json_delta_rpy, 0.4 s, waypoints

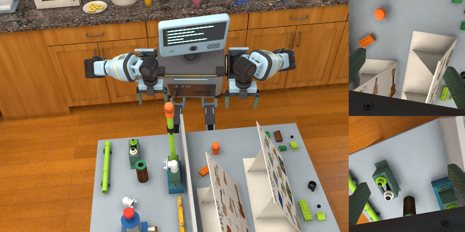R 399 -171 277, 0 0 -100, 0 100 0, 110. L 493 231 346, 0 0 -100, 0 100 0, 110. Base. Camera 1722 79 1514, -70 -8 -71, -7 100 -5

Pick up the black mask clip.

{"right": {"position": {"x": -1.7, "y": 1.4, "z": 0.9}, "rotation": {"roll": 0.0, "pitch": -0.1, "yaw": 0.0}}, "left": {"position": {"x": -1.7, "y": 1.6, "z": 0.5}}, "base": {"forward": 45.9, "left": -28.6, "turn_left": 4.9}}
